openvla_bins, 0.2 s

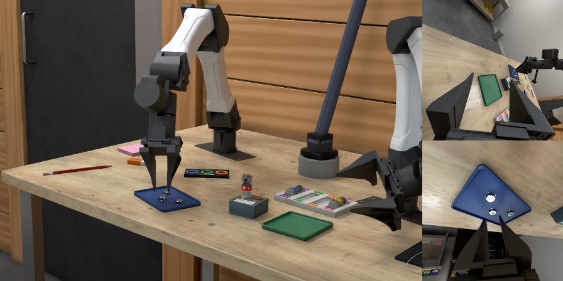R -106 99 1519, -4 98 -20, 100 2 -6, 27. L 250 91 1276, -95 31 6, -22 -79 57, 75. Camera 1346, 1 -97 -24

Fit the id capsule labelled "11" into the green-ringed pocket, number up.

128 130 127 127 128 128 92 128 128 128 128 128 128 255
